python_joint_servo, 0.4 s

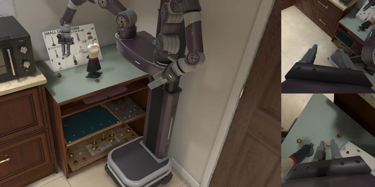R joints 63 57 19 72 25 43 47, 315 -548 983, 20 26 -95, 76 -65 -2, 21. L joints 70 1 29 117 -141 -68 -152, 252 330 1234, 42 -58 -70, -82 -58 -1, 69. Torso joints 898. Base. Camera 941 1085 1884, -52 -63 -58, -80 59 7
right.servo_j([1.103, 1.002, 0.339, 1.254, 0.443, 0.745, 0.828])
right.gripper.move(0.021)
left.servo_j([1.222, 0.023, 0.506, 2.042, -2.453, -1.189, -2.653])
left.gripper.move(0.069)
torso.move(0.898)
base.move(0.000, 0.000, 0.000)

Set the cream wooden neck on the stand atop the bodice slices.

right.servo_j([1.125, 0.874, 0.358, 1.358, 0.310, 0.825, 0.603])
right.gripper.move(0.001)
